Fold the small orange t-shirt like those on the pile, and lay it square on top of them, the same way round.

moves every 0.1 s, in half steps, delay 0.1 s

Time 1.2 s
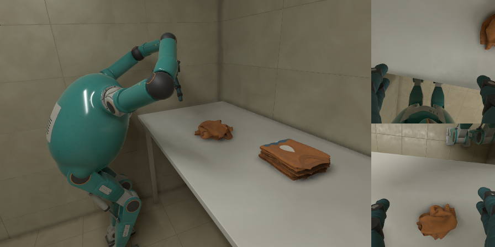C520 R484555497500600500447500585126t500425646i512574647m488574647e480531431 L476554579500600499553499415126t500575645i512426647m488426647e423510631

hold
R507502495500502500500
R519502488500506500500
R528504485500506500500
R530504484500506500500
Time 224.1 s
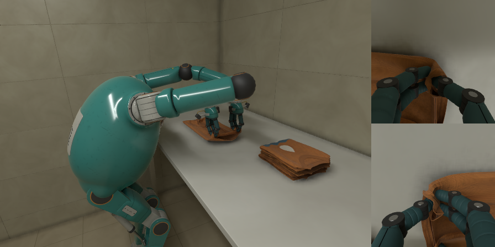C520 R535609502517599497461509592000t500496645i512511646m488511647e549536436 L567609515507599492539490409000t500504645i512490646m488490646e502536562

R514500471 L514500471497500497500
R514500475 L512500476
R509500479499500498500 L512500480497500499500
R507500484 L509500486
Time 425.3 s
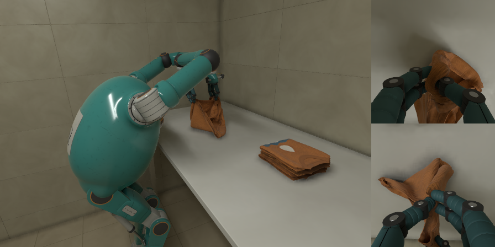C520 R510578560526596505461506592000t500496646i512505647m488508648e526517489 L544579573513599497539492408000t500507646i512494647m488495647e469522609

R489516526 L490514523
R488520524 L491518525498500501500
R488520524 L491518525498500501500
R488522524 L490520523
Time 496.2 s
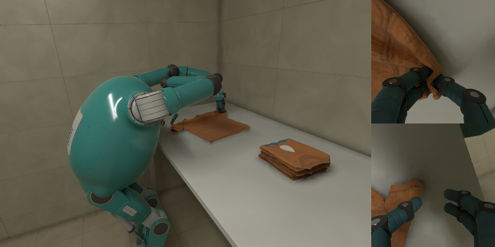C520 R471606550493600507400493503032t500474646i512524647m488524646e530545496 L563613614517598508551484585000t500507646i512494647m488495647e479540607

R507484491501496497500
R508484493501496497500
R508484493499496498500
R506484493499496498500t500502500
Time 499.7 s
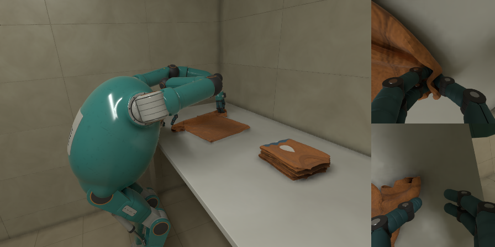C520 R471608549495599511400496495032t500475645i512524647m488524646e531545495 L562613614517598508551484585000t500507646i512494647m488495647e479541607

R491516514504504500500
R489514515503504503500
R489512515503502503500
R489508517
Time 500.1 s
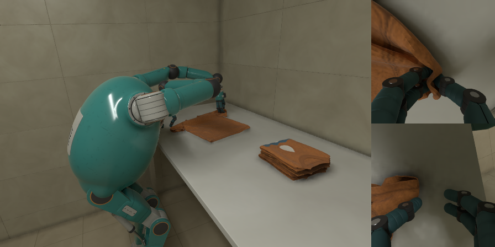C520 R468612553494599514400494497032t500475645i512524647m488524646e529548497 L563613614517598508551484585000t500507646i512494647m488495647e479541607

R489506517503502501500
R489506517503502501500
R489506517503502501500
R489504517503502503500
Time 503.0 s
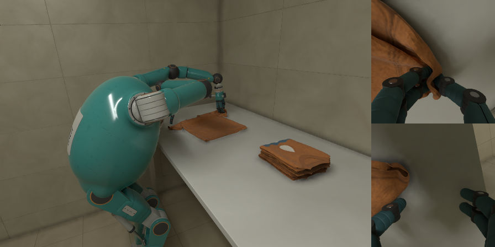C520 R462612568493598520400493500079t500451645i512548647m488547646e520550505 L563613614517598508551484585000t500507646i512494647m488495647e479541607

R501480504
R503482503
R503484503
R503484503
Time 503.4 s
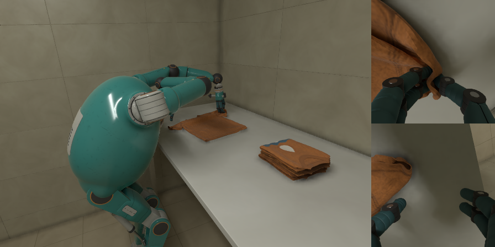C520 R463607569494598521400494501079t500451645i512548647m488547646e520547506 L563613614517598508551484585000t500507646i512494647m488495647e479541607

R503484503
R503486503
R503486503
R503488501
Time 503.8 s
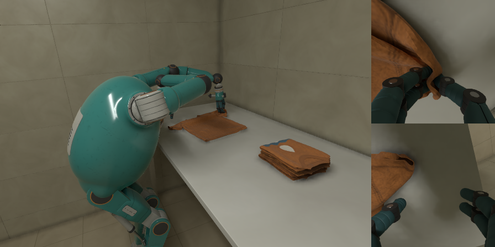C520 R463604570494598521400494501079t500451645i512548647m488547646e520545505 L563613614517598508551484585000t500507646i512494647m488495647e479541607

R503490501
hold
hold
hold
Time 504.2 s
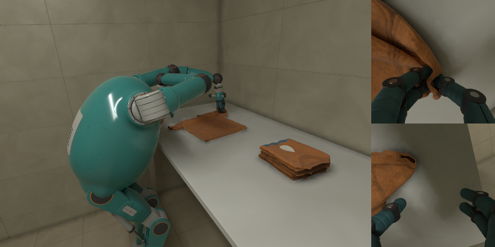C520 R464602570494598521400494501079t500451645i512548647m488547646e520544505 L563613614517598508551484585000t500507646i512494647m488495647e479541607

R509494494499496498500t500492500i500508500m500508500 L501502502t500478487i500515492m500517491
R517488489499492496500t500487500i500513500m500513500 Lt500501496i500495498m500495498
R523484489499490496500m500512500 L500504500t500522500i500472500m500474500
R523484489497490497500 L501506502t500536500i500464500m500467500
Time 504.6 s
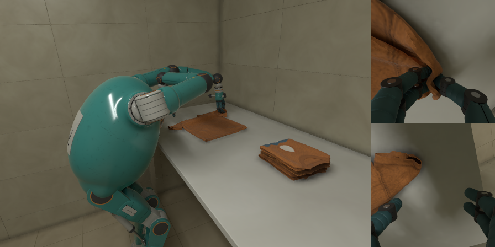C520 R466601569495598520400496497097t500442646i512556647m488556647e521543504 L563613615517598508551484585000t500508645i512492646m488493646e479541607

R523484489497492497500 L501506502498500501500t500535501i500468501m500470501
R519486488497492497500 L501504502i500481499m500478499
R512492493 Lt500509499i500492499m500488499
Lm500494499
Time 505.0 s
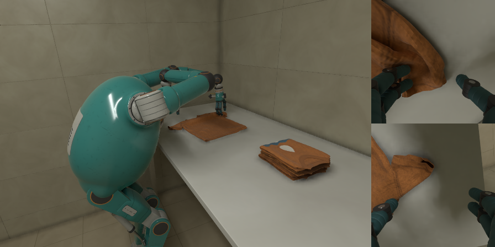C520 R471597566496598517400498491105t500438645i512560647m488560647e524541502 L563614615517598507551485585069t500544646i512457647m488459647e479542607

Li500499500
hold
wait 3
R517496493499496498500 L500492500500502500500
R536492488499492496500 L498484501
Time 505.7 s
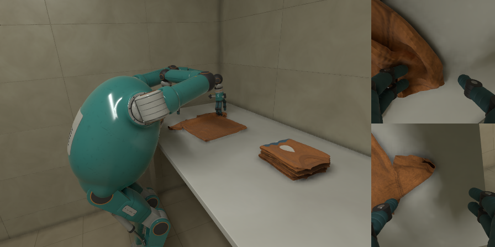C520 R471597566496598517401498490105t500438645i512560647m488560647e524541501 L563614615517598507551485585073t500546645i512455646m488456647e479542607

R544490485497490497500 L498480501500504500500
R542492486497490497500 L500480500
R542492486497490497500 L500480500500502500500
R542490486497492497500 L498480501501502502500
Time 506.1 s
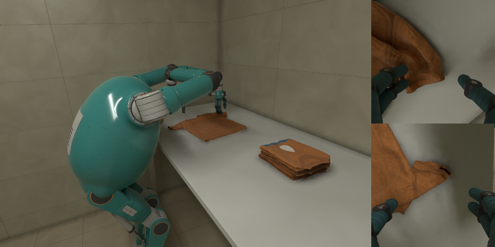C520 R480595563498599515402500483105t500438645i512560647m488560647e529541497 L563610615517598507553485584073t500546645i512455646m488456647e479540607

R542490486497492497500e518486476 L498480501501504502500
R542490486497490497500e518490476 L498480501
R542490486497490497500e517498478 L498480501500502500500
R538492487497492497500e514500482 L498482501500502500500
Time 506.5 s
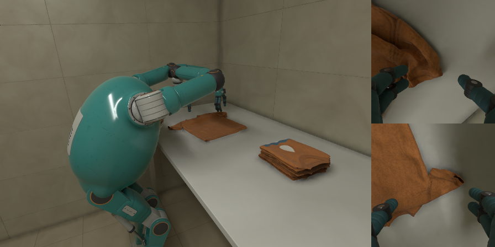C520 R490593560499599513403502476105t500438645i512560647m488560647e533539492 L562606616517598507555485582073t500546645i512455646m488456646e478538607

R524496491497496499500e508496488 L501488502
hold
R500500500
hold
R503500501t500497500i500504500m500504500 L496498500501502502500t500504500i500496500m500496500
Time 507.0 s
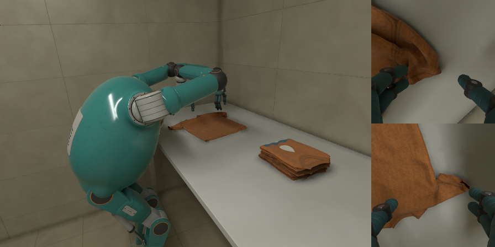C520 R494592558499599511404502473105t500438645i512560647m488560647e535539489 L562604616517598507555485582073t500546645i512455647m488456646e478537607

R518500497499496498500t500488500i500511500m500511500 L485490500500506504500t500512500i500488500m500487500
R535502491497494499500t500487500i500513500m500513500 L470480501500510504500t500519500i500481500m500480500
R549504487496494500500t500491500 L459474499498514505500t500526500i500476500m500475500
R555506487496492500500 L450472498498516507500t500516501i500484501
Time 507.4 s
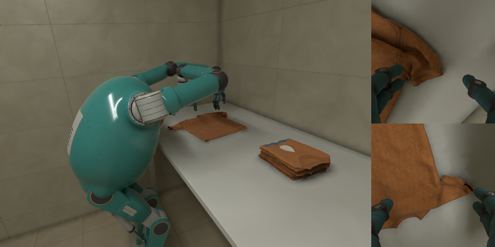C520 R498592557500599510404503471125t500428646i512570647m488571647e536539487 L559601616515599506559486580095t500556646i512445647m488445647e476535609

R560508487497490499500 L445476496499518509500i500490499m500490499
R562512489497490497500 L440480495498520511500t500504499i500496500m500497500
R564516492495490498500 L437486492498518511500t500503499
R562518495495488498500 L435494489497518510500t500502499e455484522
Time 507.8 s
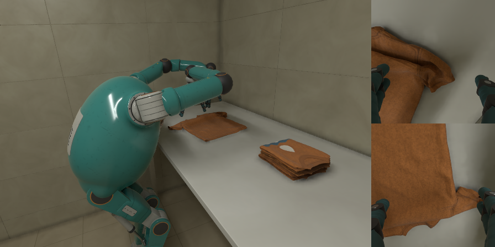C520 R511594554500600508407503465126t500425645i512574647m488574647e540541482 L547596615510599504570490571126t500573646i512427647m488426646e466531614

R559520496496488500500 L437502486497516508500e452486521
R556524500496490500500 L436506484498512505500e452490521
R552532501495492498500 L435514482498512505500
R548536503495492498500 L440518483498510505500
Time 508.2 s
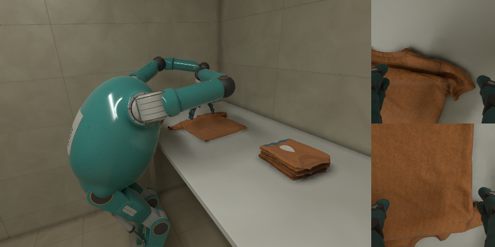C520 R524599554500600504410501457126t500425645i512574647m488574647e542545479 L532596612505600502578495562126t500575645i512426647m488426647e456528619

R543542505496492500500 L444524483498510507500
R537542507498492501500e499516503 L450526481498510505500
R531540507498494501500 L457526483497508503500
R524534506497496499500 L464522486497506503500
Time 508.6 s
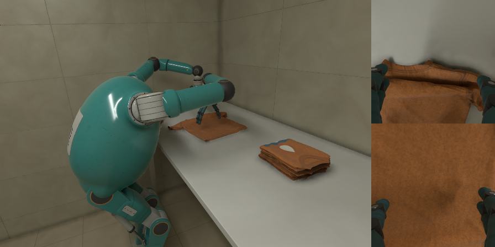C520 R533608554500600501413500451126t500425645i512574647m488574647e542549480 L520600608501600501583498556126t500575645i512426647m488426647e447528623

R512520504 L480514493
hold
R500500500 L499500498
hold
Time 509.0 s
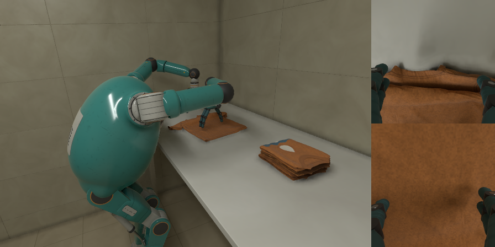C520 R537612555500600499414500449126t500425645i512574647m488574647e541551481 L515604606500600500585500553126t500575645i512426647m488426647e444529624

hold
R500504500
R500506500
R500508500
R500508500
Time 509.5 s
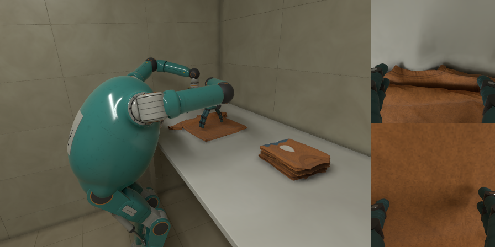C520 R537613555501600499414500449126t500425645i512574647m488574647e541551481 L515603606500600500585500553126t500575645i512426647m488426647e444529624

R500510500
R498510501
R500508500
R500508500
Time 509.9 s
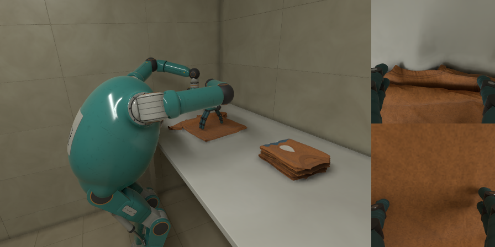C520 R537615555500600500414500449126t500425645i512574647m488574647e541553481 L515603606500600500585500553126t500575645i512426647m488426647e444529624

R500508500
R500508500
R502508499
R502508499
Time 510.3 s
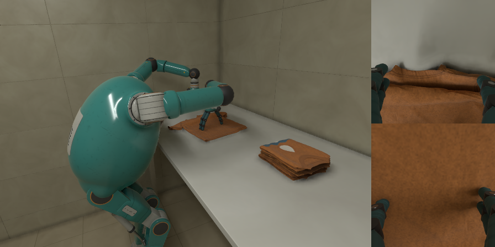C520 R537617555500600500414500449126t500425645i512574647m488574647e541553481 L515603606500600500585500553126t500575645i512426647m488426647e444529624

R500508500
R500510500
R500510500
R500500500
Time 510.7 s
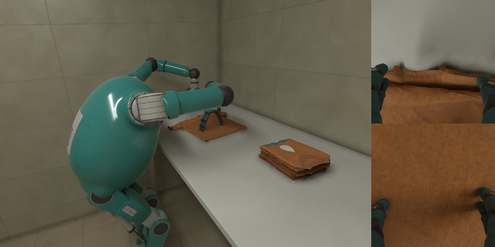C520 R537618555501600500414500449126t500425645i512574647m488574647e541554481 L515603606500600500585500553126t500575645i512426647m488426647e444529624

hold
Rm500499500
hold
hold
hold
